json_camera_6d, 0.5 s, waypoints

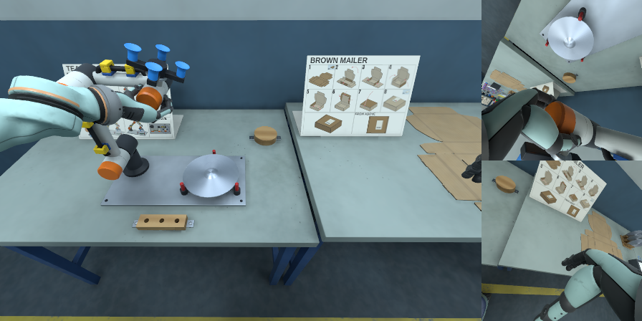R 348 38 279, -19 85 48, 53 -32 78, 81, tips 13 -10 103, 18 89 104, 3 90 105. L -199 -148 446, 1 -73 69, -76 -45 -47, 39, tips 15 -13 104, 18 -66 105, 3 -63 105. Base. Head 0 36. Camera 554, 0 -69 -72
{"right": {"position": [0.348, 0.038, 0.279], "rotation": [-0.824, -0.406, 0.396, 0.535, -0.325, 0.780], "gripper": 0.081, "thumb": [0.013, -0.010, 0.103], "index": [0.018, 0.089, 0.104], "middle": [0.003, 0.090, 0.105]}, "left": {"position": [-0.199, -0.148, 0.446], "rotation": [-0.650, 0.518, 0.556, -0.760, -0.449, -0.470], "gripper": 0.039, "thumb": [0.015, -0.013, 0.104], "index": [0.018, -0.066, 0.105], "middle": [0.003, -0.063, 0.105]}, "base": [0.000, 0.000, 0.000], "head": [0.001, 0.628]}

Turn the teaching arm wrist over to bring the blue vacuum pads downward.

{"right": {"position": [0.347, 0.038, 0.279], "rotation": [-0.824, -0.406, 0.396, 0.535, -0.325, 0.780], "gripper": 0.081, "thumb": [0.013, -0.010, 0.103], "index": [0.018, 0.089, 0.104], "middle": [0.003, 0.090, 0.105]}, "left": {"position": [-0.201, -0.148, 0.446], "rotation": [-0.879, 0.324, 0.349, -0.477, -0.602, -0.641], "gripper": 0.024, "thumb": [0.009, -0.050, 0.091], "index": [0.017, -0.039, 0.097], "middle": [0.004, -0.050, 0.101]}, "base": [0.000, 0.000, 0.000], "head": [0.001, 0.628]}
